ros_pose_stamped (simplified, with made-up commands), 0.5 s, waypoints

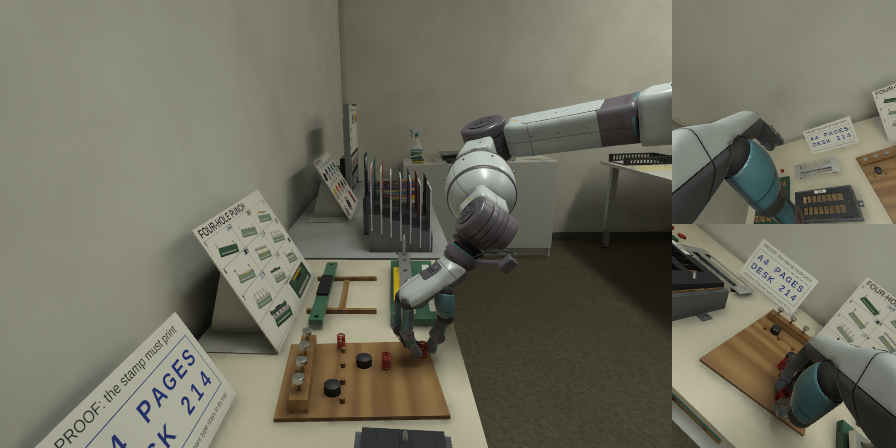R 664 -159 41, 1 0 -100, 100 -2 1, 8, tips 21 44 153, 34 74 155, 9 70 154. L 725 149 589, 0 0 -100, -99 -12 0, 119, tips 22 14 152, 30 -130 154, 6 -130 154. Camera 868 541 479, -7 -96 -26, -100 8 -4
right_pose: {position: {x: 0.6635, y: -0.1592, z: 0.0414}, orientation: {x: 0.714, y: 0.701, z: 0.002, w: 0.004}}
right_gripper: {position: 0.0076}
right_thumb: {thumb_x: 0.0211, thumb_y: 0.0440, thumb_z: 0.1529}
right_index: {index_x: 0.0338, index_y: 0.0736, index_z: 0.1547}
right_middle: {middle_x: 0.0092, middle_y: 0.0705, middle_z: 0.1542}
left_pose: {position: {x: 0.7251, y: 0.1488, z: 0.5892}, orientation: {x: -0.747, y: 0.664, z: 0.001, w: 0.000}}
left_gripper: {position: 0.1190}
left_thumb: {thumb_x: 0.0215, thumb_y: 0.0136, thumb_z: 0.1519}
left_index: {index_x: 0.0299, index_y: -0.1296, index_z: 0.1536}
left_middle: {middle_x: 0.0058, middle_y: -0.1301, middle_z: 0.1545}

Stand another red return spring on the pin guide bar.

right_pose: {position: {x: 0.6581, y: -0.1988, z: 0.1069}, orientation: {x: 0.714, y: 0.700, z: 0.001, w: 0.004}}
right_gripper: {position: 0.0000}
right_thumb: {thumb_x: 0.0214, thumb_y: 0.0477, thumb_z: 0.1518}
right_index: {index_x: 0.0333, index_y: 0.0717, index_z: 0.1539}
right_middle: {middle_x: 0.0092, middle_y: 0.0695, middle_z: 0.1537}
left_pose: {position: {x: 0.7248, y: 0.1488, z: 0.5894}, orientation: {x: -0.747, y: 0.664, z: 0.001, w: 0.001}}
